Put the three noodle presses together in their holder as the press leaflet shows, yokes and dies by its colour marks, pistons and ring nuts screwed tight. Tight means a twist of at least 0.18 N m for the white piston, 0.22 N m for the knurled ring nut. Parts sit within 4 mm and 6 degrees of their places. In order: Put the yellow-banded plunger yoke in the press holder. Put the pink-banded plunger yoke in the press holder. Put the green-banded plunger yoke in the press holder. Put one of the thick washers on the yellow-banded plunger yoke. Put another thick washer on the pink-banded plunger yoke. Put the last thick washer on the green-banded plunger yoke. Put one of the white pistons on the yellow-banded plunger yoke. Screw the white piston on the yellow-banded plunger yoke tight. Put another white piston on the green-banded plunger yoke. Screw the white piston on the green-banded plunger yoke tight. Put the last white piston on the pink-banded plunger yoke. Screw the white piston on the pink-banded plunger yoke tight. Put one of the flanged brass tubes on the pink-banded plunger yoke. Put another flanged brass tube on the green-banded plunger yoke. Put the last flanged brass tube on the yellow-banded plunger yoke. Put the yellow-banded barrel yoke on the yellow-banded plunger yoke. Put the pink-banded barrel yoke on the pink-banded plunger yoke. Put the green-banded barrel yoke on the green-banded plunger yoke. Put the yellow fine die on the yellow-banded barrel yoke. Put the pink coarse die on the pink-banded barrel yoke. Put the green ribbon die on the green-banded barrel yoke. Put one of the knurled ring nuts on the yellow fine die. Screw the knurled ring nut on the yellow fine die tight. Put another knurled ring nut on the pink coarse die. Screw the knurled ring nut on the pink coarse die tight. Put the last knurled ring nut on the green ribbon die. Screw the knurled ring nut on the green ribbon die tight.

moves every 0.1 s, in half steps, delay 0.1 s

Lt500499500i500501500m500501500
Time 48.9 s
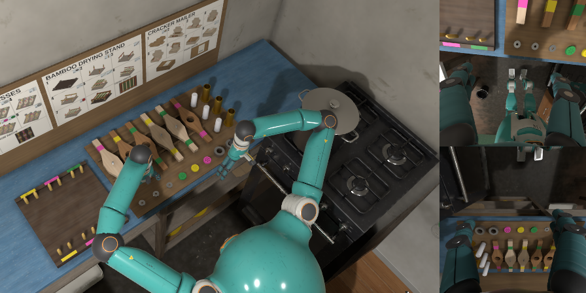C556 R568841452500600500428500430126t500425646i512574647m488574647e641784469 L483847421500600501571500570126t500575645i512426647m488426647e469800349

R501484496499498501500 L504504510t500491500i500509500m500509500
R504458487497496503500 L511512527t500488500i500512500m500512500
R507432481496492504500 L518520545500498500500t500489500i500511500m500511500
R509412476494490506500 L527526559t500492500i500511500m500511500
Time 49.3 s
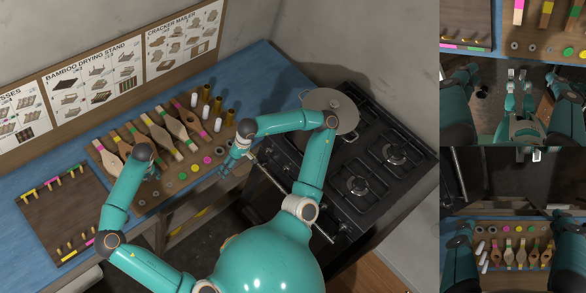C556 R568835450498600499430498429126t500425646i512574647m488574647e642783469 L484848425500600501571500570111t500565646i512437647m488437647e469801352

R511402471494490506500 L530528567500498500500t500494500i500511500m500511500
R509396467493488507500e497484492 L530530567499496501500t500494500i500511500m500511500
R505398463492488509500e487488496 L524526556t500494500i500510500m500510500
R503402456492486509500 L517518543500498500500t500493500i500504500m500504500
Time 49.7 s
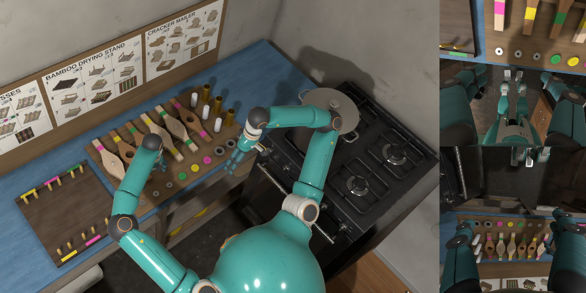C556 R571813443492599493437490423126t500425646i512574647m488574647e644780466 L491854439500600499570501572090t500556646i512450647m488450647e477804366

R500406448490486510500 L509510525t500492500i500503500m500503500
R496408441490486513500e476474488 Lt500501500i500502500m500502500
R493414435492484514500e469476489 L501500501t500493500i500510499m500510499
R489422431490482516500 Lt500497500i500501500m500501500
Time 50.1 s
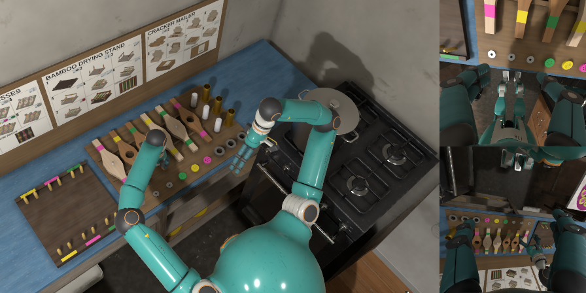C556 R570792430484598486447479418126t500425646i512574647m488574647e639775464 L492856444500600499569500572080t500551646i512454647m488454647e481806372

R487426424489482517500 Lt500496500i500502500m500502500
R484430421489484517500e467472482 Lt500499499i500496500m500496500
R483430417488482519500e460474484
R481434418489482520500e464474480
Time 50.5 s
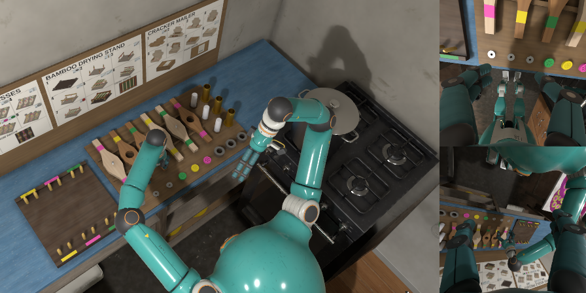C556 R567775413474594476462467413126t500425646i512574647m488574647e632768460 L493856444500600500569500572074t500547646i512456647m488456647e481806372

R483434420489484520500 Li500499500m500499500
R484434418491484521500
R483432417492484523500e457474470
R483432417492484523500e454474467
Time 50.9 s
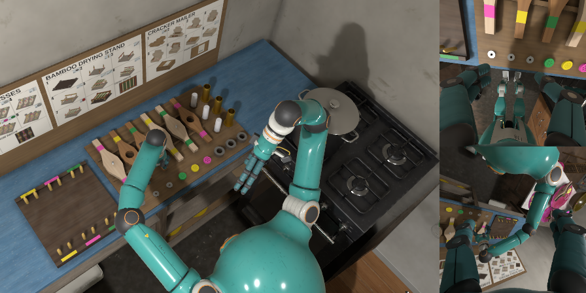C556 R563760394464587465480457412126t500425646i512574647m488574647e624762454 L493856444500600499569500572075t500546645i512455647m488455647e481806371

R483434420491484521500e462474464
R484436421492484523500e458476463
R486444431495488520500e462480464
R488458449495492514500e477484469
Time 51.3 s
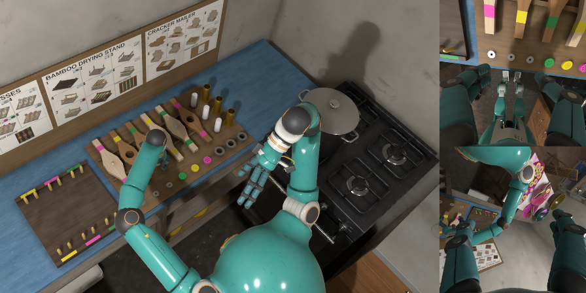C556 R559745376455578456498450413126t500425646i512574647m488574647e614756446 L493856444500600500569500572075t500546645i512455647m488455647e481806371

R494474469496494510500e488492483
R500490489
hold
hold
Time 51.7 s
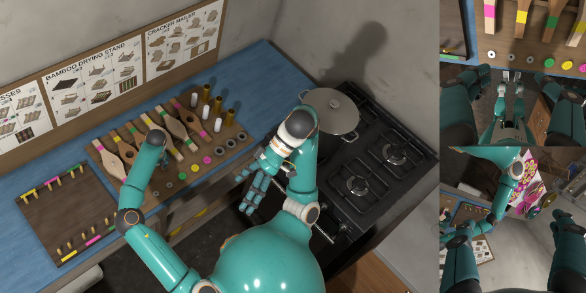C556 R558740371453575453504449414126t500425646i512574647m488574647e611753441 L493856444500600500569500572075t500546645i512455647m488455647e481806371

hold
B503498499
B511493497
B522486494
B532479491
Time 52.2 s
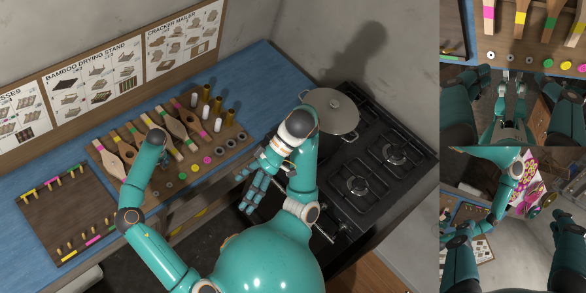C556 R558740372452575454503449414126t500425646i512574647m488574647e611753444 L493856446500600500570500572075t500546645i512455647m488455647e480806374

R496502513 B541473489
B546469488
B550467486
B550467486
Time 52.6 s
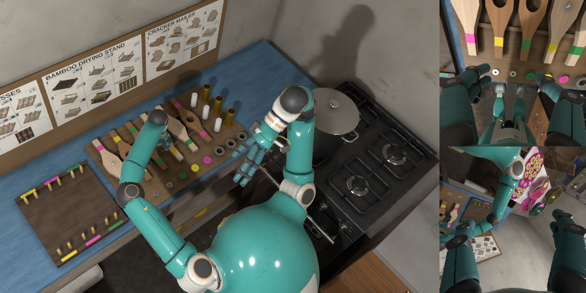C556 R555741394451575455501449414126t500425646i512574647m488574647e610753463 L492856470500600500572500570075t500546645i512455647m488455647e478806398

B548467486
B543471488
B538475490
B530480492
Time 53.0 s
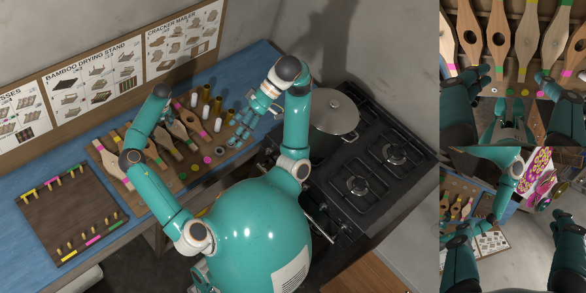C556 R552741422449574457497448414126t500425646i512574647m488574647e611753488 L493857500500600499575500567075t500546645i512455647m488455647e476806428

B519487494
B508495497
hold
hold
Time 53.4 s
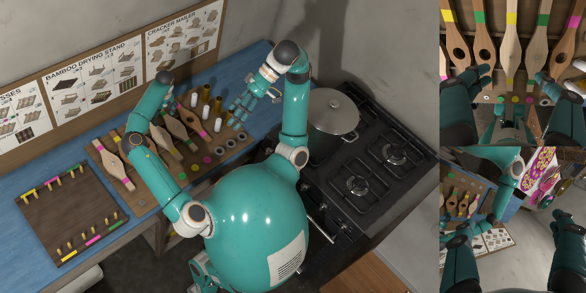C556 R552741434448574457495448415126t500425646i512574647m488574647e611753499 L494857513500600499576501565075t500546645i512455647m488455647e475806441

hold
hold
hold
hold
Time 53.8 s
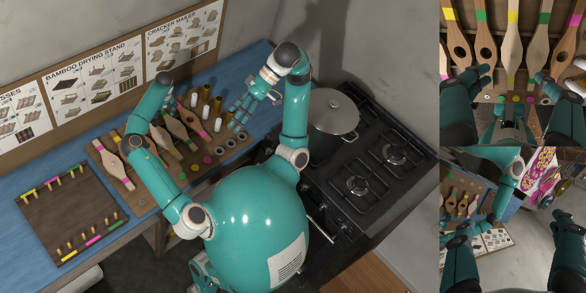C556 R552741433448575458495448414126t500425646i512574647m488574647e611753498 L494856512500600500576500565075t500546645i512455647m488455647e475806441

hold
L506506492
L512516484
L516538477
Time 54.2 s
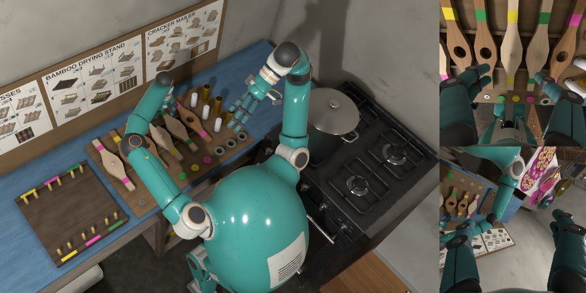C556 R552741433448575458495448414126t500425646i512574647m488574647e611753498 L494857511500600500576500565075t500546645i512455647m488455647e474806440

L521560470
L522570469
L521570470
L515558478
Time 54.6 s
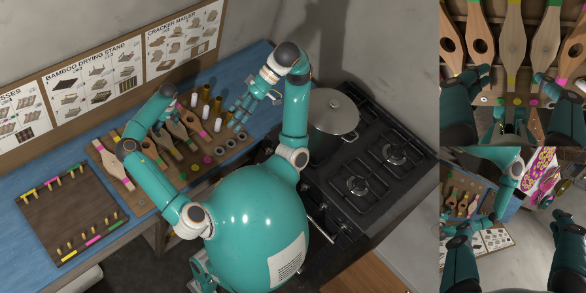C556 R552741433448574458495448414126t500425646i512574647m488574647e611753498 L498868505500600500576500565075t500546645i512455647m488455647e470811437

L509540489501500498500
L502520497
hold
L500502500
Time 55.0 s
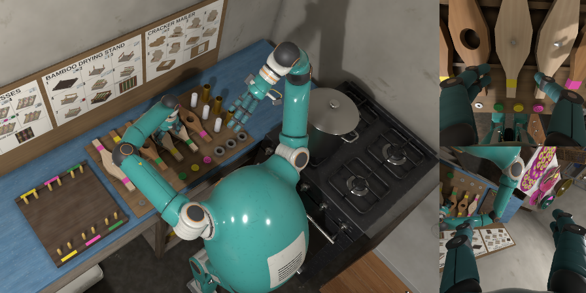C556 R552741433448574458495448414126t500425646i512574647m488574647e611753498 L500878502500600500576500565075t500546645i512455647m488455647e468815436

hold
L501502498
L509518492
L514536486
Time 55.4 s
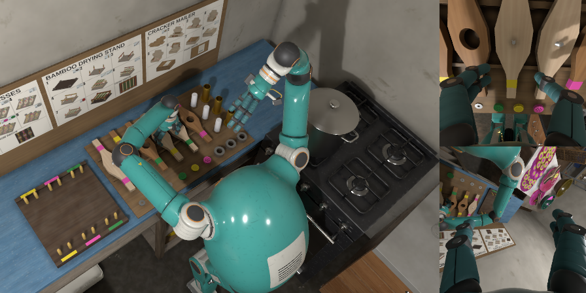C556 R552741433448575458495448414126t500425646i512574647m488574647e611753498 L501878502500600500576500565075t500546645i512455647m488455647e468816436

L514548486
L508548493
L495534509
L481518521
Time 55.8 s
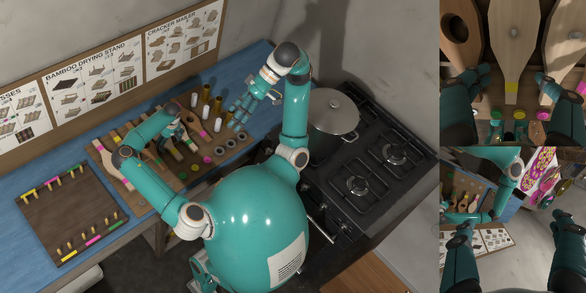C556 R552741433448575458495448414126t500425646i512574647m488574647e611753498 L503887500500600500576500565075t500546645i512455647m488455647e467820436

L476508527
L475502529
L474500530
L474500530
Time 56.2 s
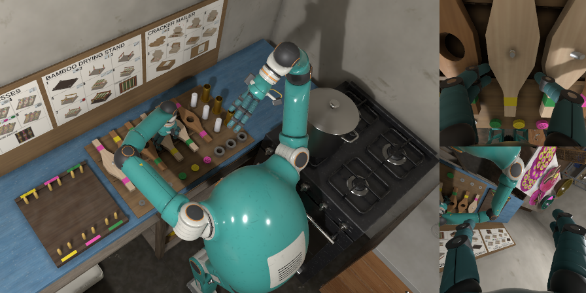C556 R552741433448575458495448414126t500425646i512574647m488574647e611753498 L498890505500600500576500565075t500546645i512455647m488455647e469822438

L476502530
L480502525
L489502514
hold
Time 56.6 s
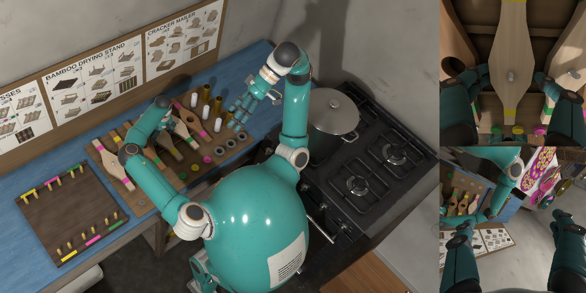C556 R552741433448575458495448414126t500425646i512574647m488574647e611753498 L493890511501600500576500565075t500546645i512454647m488455647e472824441

L499500502t500501501
hold
Lt500496500i500504500m500504500
Li500505500m500505500
Lt500496500i500505500m500505500
